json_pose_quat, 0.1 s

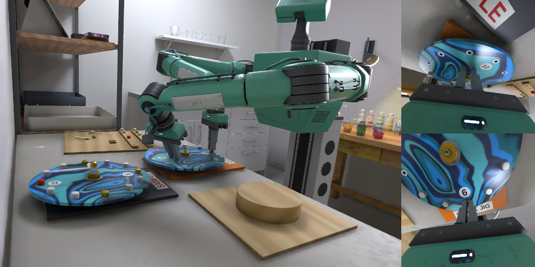R 432 8 60, 1 1 -100, -8 -100 -1, 3. L 594 46 52, -46 -26 -85, 50 -87 0, 13. Base. Camera 962 800 292, -51 -84 -19, -86 50 8
{"right": {"position": [0.432, 0.008, 0.060], "rotation": [0.004, -0.999, 0.040, -0.005], "gripper": 0.003}, "left": {"position": [0.594, 0.046, 0.052], "rotation": [0.071, 0.929, 0.247, -0.266], "gripper": 0.013}, "base": [0.000, 0.000, 0.000]}

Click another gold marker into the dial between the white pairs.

{"right": {"position": [0.433, 0.007, 0.046], "rotation": [0.000, -0.999, 0.041, 0.000], "gripper": 0.007}, "left": {"position": [0.594, 0.047, 0.052], "rotation": [0.069, 0.929, 0.248, -0.267]}}
